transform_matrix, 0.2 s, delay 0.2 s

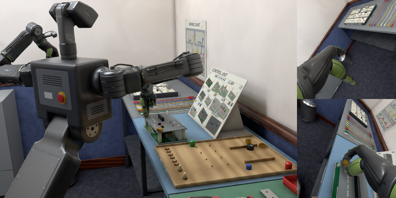R 447 -18 82, 0 0 -100, 83 56 0, 17, tips 15 31 124, 24 62 125, 7 65 125, -10 43 56, -22 42 51. L 300 501 321, -1 0 -100, -94 -35 1, 96, tips 15 12 123, 21 -106 124, 4 -106 125, -13 -107 122, -28 -104 102. Base. Camera -821 -1066 579, 75 61 -25, 62 -78 -5
right matrix: -0.563 0.826 0.000 0.447 0.826 0.563 -0.004 -0.018 -0.003 -0.003 -1.000 0.082; gripper: 0.017; thumb: 0.015 0.031 0.124; index: 0.024 0.062 0.125; middle: 0.007 0.065 0.125; ring: -0.010 0.043 0.056; little: -0.022 0.042 0.051
left matrix: 0.346 -0.938 -0.005 0.300 -0.938 -0.346 -0.003 0.501 0.001 0.006 -1.000 0.321; gripper: 0.096; thumb: 0.015 0.012 0.123; index: 0.021 -0.106 0.124; middle: 0.004 -0.106 0.125; ring: -0.013 -0.107 0.122; little: -0.028 -0.104 0.102
base: 0.000 0.000 0.000

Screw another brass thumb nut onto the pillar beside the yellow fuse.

right matrix: 0.218 0.976 0.004 0.449 0.976 -0.218 -0.008 -0.017 -0.007 0.006 -1.000 0.082; gripper: 0.002; thumb: 0.016 0.045 0.119; index: 0.023 0.054 0.122; middle: 0.006 0.056 0.122; little: -0.021 0.042 0.051
left matrix: 0.346 -0.938 -0.004 0.300 -0.938 -0.346 -0.003 0.501 0.001 0.005 -1.000 0.321
